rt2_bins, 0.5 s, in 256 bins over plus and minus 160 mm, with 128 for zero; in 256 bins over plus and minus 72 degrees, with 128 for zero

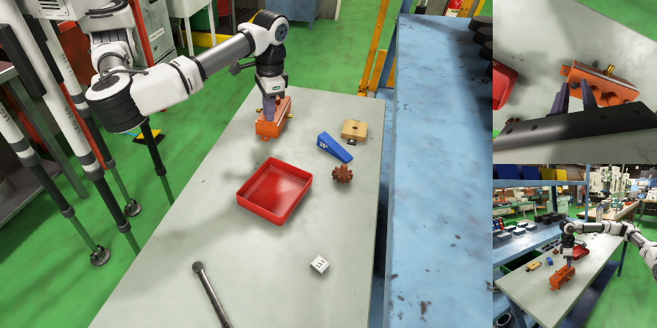R 680 -27 70, -1 -1 -100, -48 87 0, 22. Base. Camera 820 -701 536, -21 69 -69, 96 26 -4

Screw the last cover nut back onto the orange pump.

0 128 128 128 128 128 129 236 128 128 128
